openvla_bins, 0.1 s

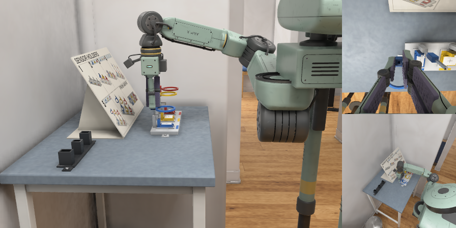R -58 -37 1110, 2 96 28, 8 -28 96, 12. Base. Camera 369, -2 -97 -26

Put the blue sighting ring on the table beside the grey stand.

128 144 121 128 128 128 1 128 128 128
